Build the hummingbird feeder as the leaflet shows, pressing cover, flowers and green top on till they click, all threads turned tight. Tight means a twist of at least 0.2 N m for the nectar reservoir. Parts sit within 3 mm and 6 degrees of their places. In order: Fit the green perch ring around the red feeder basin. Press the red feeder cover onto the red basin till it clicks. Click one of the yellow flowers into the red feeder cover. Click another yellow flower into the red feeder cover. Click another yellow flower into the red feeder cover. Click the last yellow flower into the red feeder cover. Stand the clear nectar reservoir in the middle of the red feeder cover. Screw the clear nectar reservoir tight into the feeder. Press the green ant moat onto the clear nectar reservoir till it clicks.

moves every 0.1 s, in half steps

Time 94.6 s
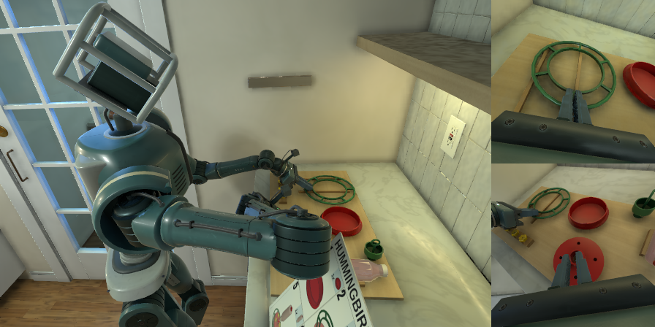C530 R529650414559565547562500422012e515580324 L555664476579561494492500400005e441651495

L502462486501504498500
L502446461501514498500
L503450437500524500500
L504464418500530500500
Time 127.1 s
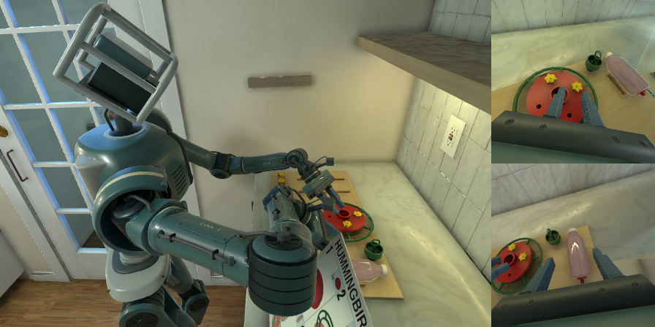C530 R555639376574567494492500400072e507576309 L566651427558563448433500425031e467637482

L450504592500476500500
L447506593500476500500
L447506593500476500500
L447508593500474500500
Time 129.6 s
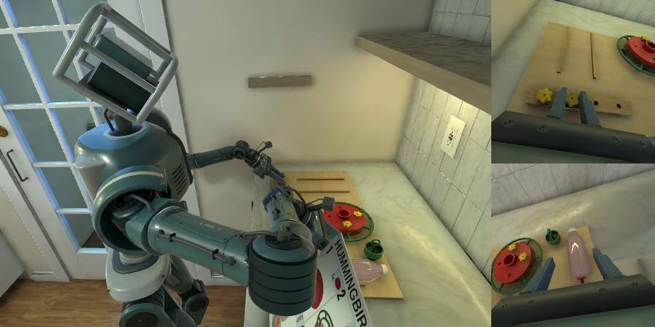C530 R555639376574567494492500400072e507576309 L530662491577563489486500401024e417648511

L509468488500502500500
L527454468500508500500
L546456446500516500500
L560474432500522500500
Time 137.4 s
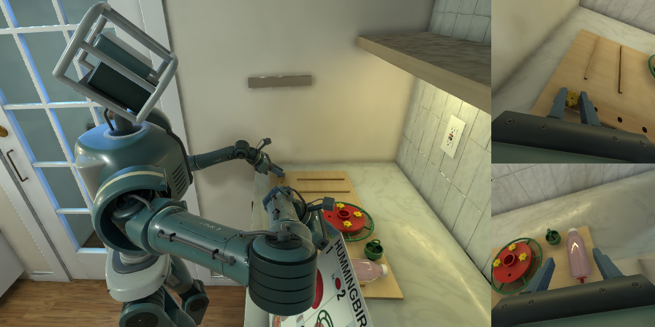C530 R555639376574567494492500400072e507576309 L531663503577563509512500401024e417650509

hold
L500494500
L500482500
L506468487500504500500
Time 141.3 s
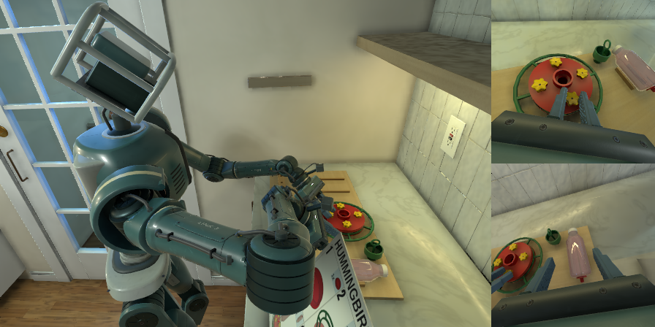C530 R554639376574567494492500400072e507576309 L562658428563562453440500420024e462641484

L500516500501500504500
L500504500
L498494499499500502500
L498492499
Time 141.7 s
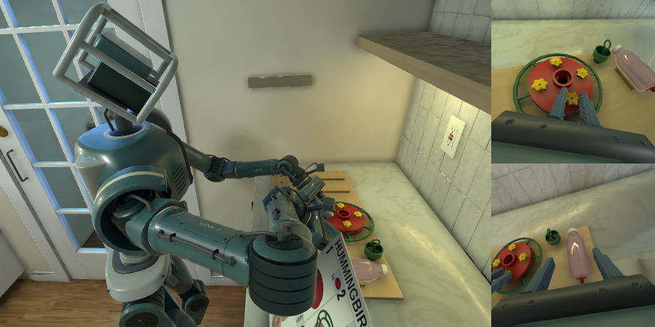C530 R555640376574567494492500400072e507576309 L562658428562563453440499420024e462641484

L500490500
hold
hold
hold
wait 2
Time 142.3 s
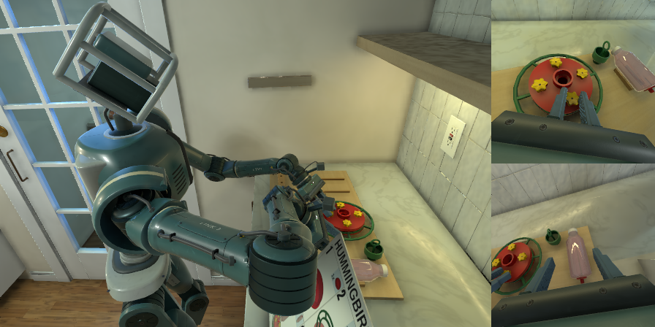C530 R555639376574567494492500400072e507576309 L562657428562563453440499420024e462641484

L500504500
L500510500
hold
hold
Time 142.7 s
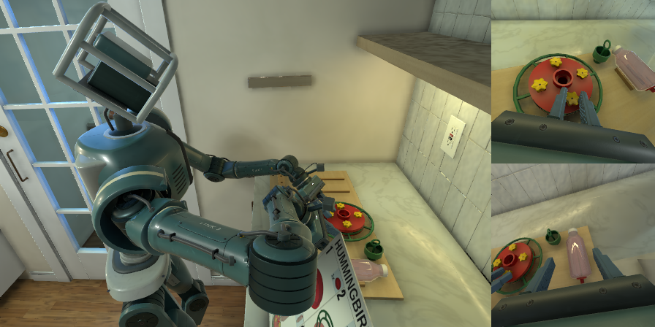C530 R555639376574567494492500400072e507576309 L562658428562563453440499420024e462641484

hold
L499502502500500500510
L499502502500500500507
hold
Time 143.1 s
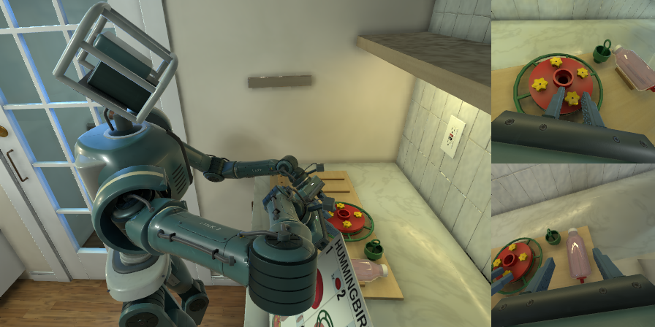C530 R555639376574567494492500400072e507576309 L562658428562563453440500420031e462641484

hold
R506508500 L499490502
R518524497 L499474510500502500500
R528544495 L506470524499506498500
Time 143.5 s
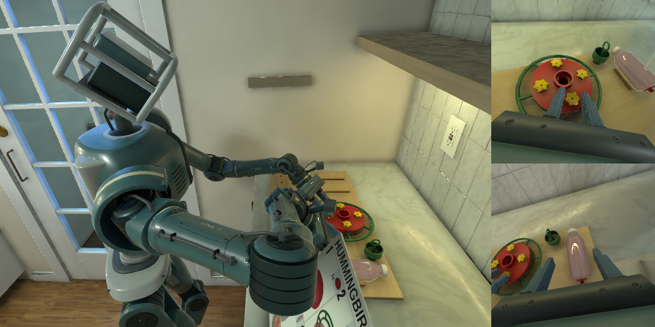C530 R556642376574567494492500400072e507577310 L562656429562562453440499420031e462640485

R536560496498498501500 L516480542497510495500
R534568497 L520490547495510495500
R519568497e511544513 L518496540497508497500
R505556497e506542508 L512498524499506498500
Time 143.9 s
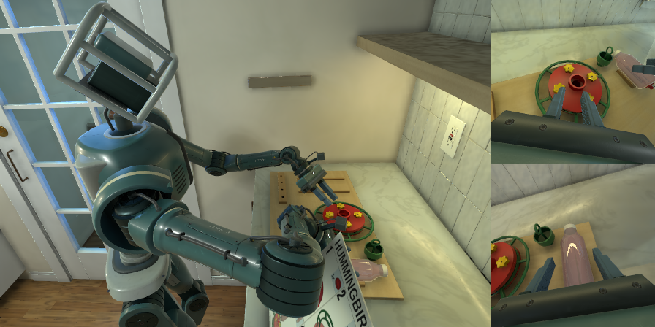C530 R563656375574567494493498400072e510584313 L566653438560559447434499425031e463637490

R501536498
R500520500
hold
hold
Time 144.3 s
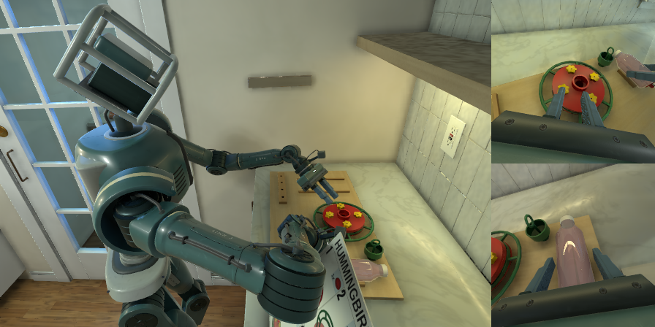C530 R563661374574567494493498400072e510588313 L567653439560559446433500425031e464637490

hold
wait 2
R500500500500502500481 L500500500500500500469
hold
R500500500500500500500
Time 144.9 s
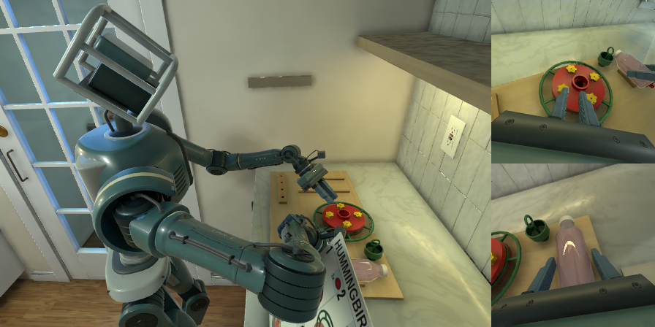C530 R563661374574567493493498400062e510588314 L567653439560559446433500425016e464637490

hold
hold
hold
R501498498500500500494
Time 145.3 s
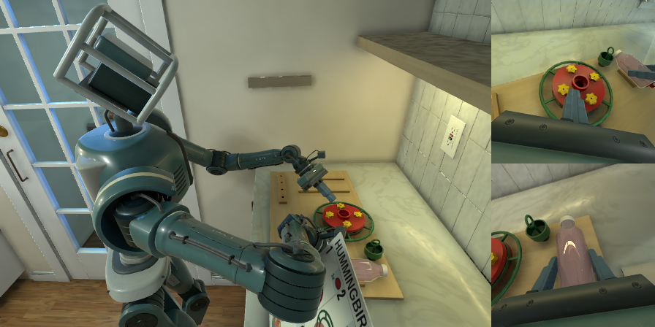C530 R563661375574567494493499400057e510588313 L567653439560559446433500425000e464637490

R500494500
R500488500
R499480502504502499500
R499470504511506499500
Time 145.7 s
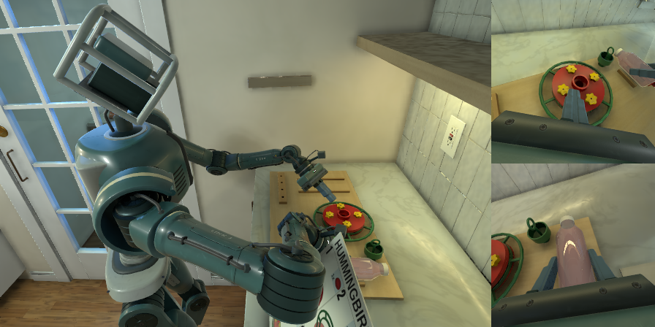C530 R563659374574567494492500400057e510587312 L567653439560559446433500425000e464637490

R500462506519512499500
R503454511531518500500
R504450522541524501500
R507446533549530503500
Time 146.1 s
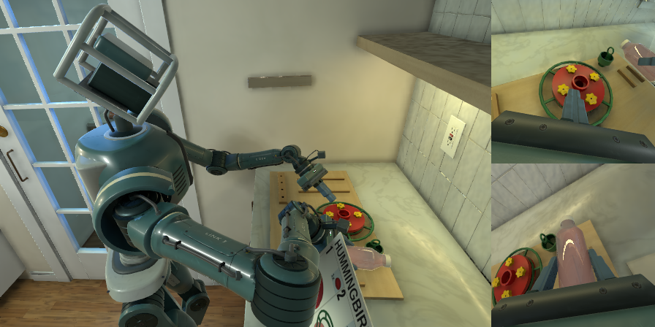C530 R563649377573568500479522405057e507585309 L567653439560559446433500425000e464637490

R510446540557536505500
R512446547561538506500e506492510
R512446555562540509500
R514448562563540511500
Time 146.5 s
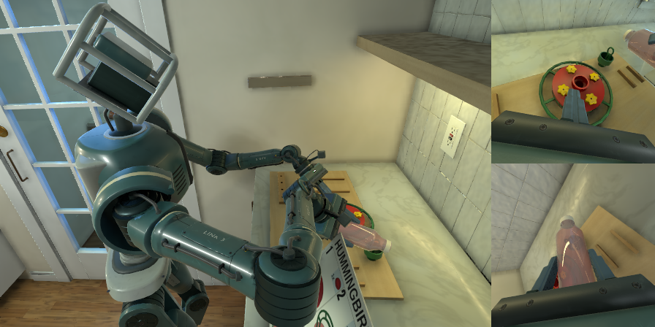C530 R566637388571569510453558433057e509584311 L567652439560559446433500425000e463637490

R514454564562540515500
R514460564559540518500
R514468562559540520500 L500500500
R514478562559540520500
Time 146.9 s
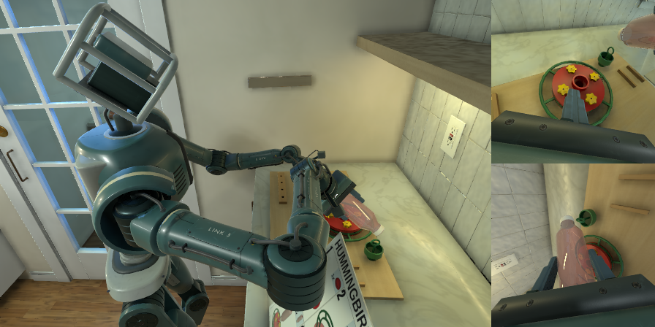C530 R569628402567571521431570482057e513585317 L567653439560559446433500425000e463637490

R514486562558542524500e518514534
R512492561557542528500e517516538
R512496561557542528500e516518540
R513502558552542531500
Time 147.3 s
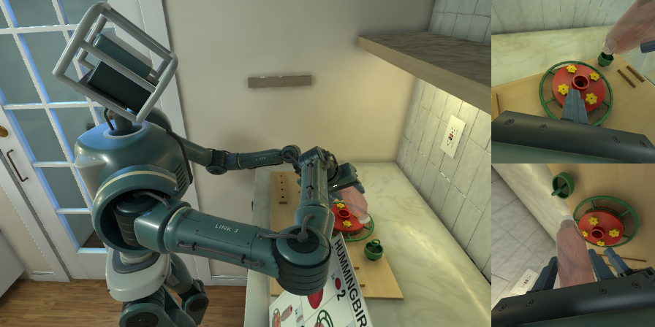C530 R572627415562572532422552534057e516589326 L567653439560559446433500425000e463637490

R512504553549540532500
R510506546545538531500
R508508538538532527500
R505510528529526523500
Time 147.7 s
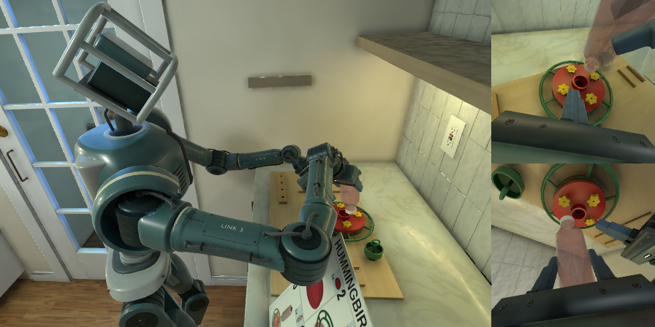C530 R574628426555573540428517568057e518595333 L567653439560559446433500425000e463637490

R503512518520520516500
R501510511514512510500
R501506504507506506500
R499504502
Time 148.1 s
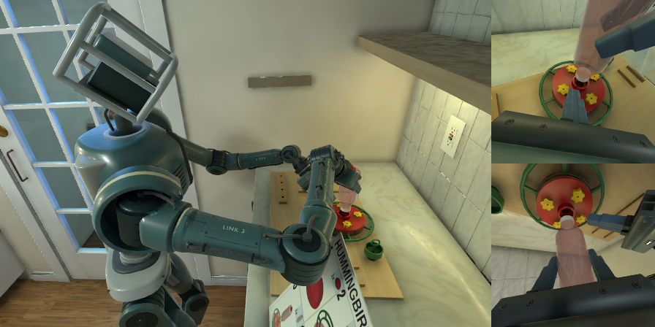C530 R575630428553573543435502576057e519598335 L567653439560559446433500425000e463637490

R500502500
hold
hold
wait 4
R498506499
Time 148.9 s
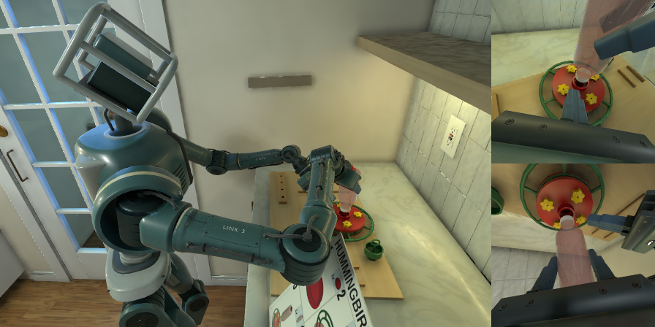C530 R575631428553574543435502576057e519598335 L567653439560559446433500425000e463637490

R496512499
R496514499
R498512499
R500510500
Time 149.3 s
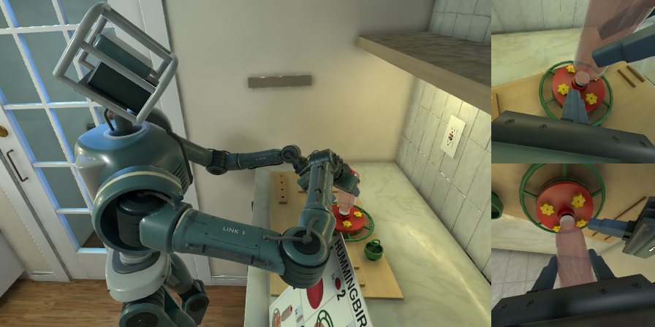C530 R574633428553574543435502576057e518599335 L567653439560559446433500425000e463637490

R500508500
R500508500
R500508500
R500506500
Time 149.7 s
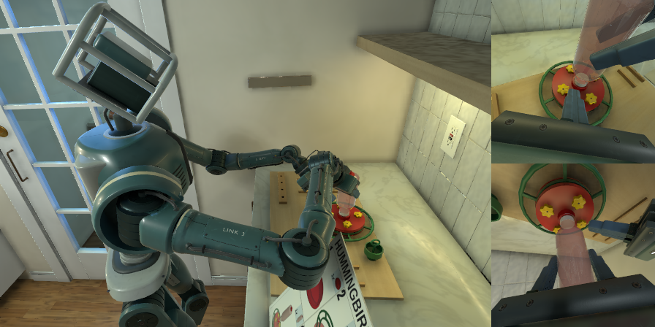C530 R574635428553573543435502576057e518600335 L566653439560559446433500425000e463637490

R500508500
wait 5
R500508500499500502515
hold
hold
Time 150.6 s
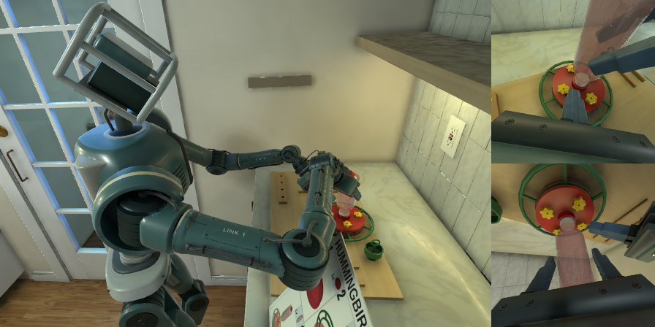C530 R574636428552574543435501576072e518600335 L567653439560559446433500425000e463637490

hold
R500498500496496501500 L499500498
R499498502491492504500 L496502493
R499498502485486508500 L494504486
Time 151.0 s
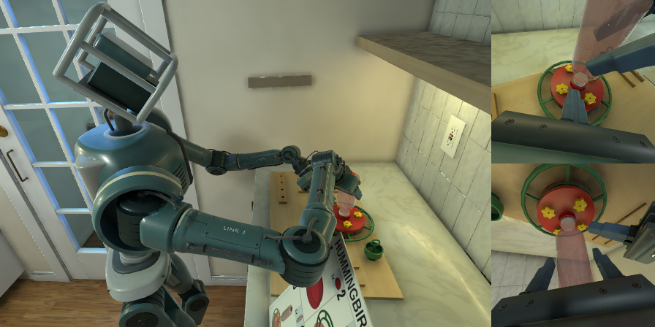C530 R574635428549577541432504573072e519599336 L566653438560559446433500425000e463637490

R499498502480480511500 L491504481
R499496502476476512500 L491502481
R499496502475474514500 L492502485
R499496502475476516500 L494508490
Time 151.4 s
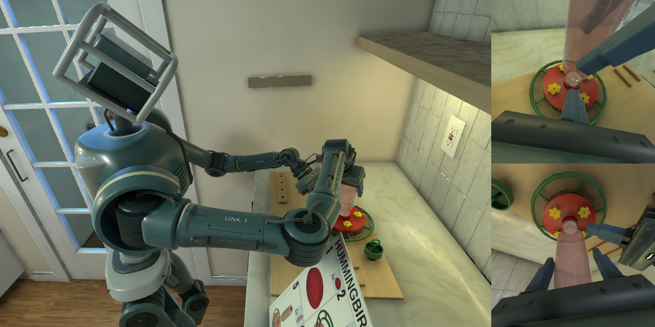C530 R574635429533588534419507559072e520595343 L564654435560559446433500425000e462639489

R500496500475476514500 L499518496e494510490
R500496500473474513500 L500522500
R498496499473476513500 L500520500
R500494500475476514500 L500516500
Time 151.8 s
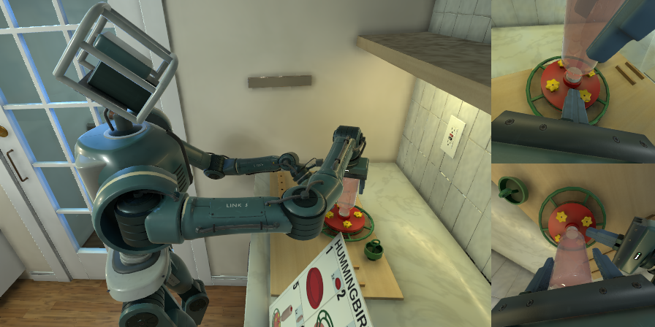C530 R574634429517596521409508541072e522590354 L564658434560559446433500425000e461640488

R501494498475476514500 L500514500
R501496498475476514500 L500514500
R502496501474476512500 L500512500
R502496501478478511500 L499512502501500502500
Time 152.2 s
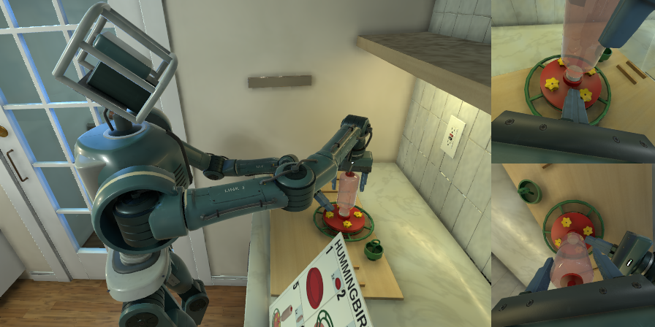C530 R574632428506600506403504525072e520586370 L564659434561558446433500425000e461641487

R502496499483484508500
R503498497488468505500
R502500499495432503500
R502502501500406500500
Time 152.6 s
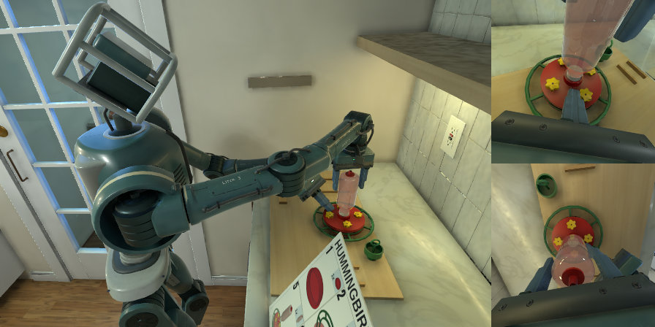C530 R574631428501600498401500485072e517584380 L564659434561558446433500425000e461641487

R502502501500398500500
R502502499500396500500e502494501
R502500501500396500500
R502500501500396500500
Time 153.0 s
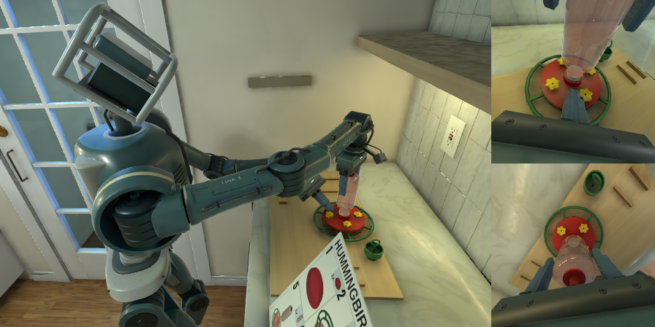C530 R574631428501600499440500420072e517583379 L564659434561558446433500425000e461641487

R500500500500396500500
R500502500500396500500
R502500501499398502500
R502500501499398502500
